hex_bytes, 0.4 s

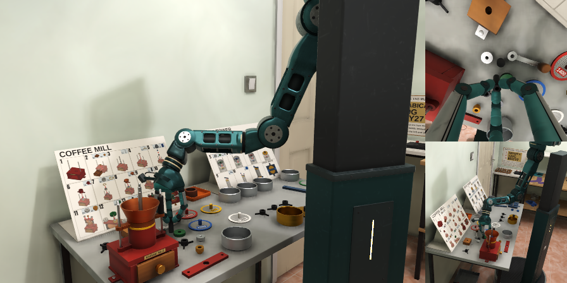R -137 413 968, 0 100 0, 74 0 67, 10, tips 0 -12 152, 12 7 152, -12 7 152. Base. Camera 481, 0 18 98, 100 2 0

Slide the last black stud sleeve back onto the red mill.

7876EE4E38078057E5FFF800800800800800800800800800800800800
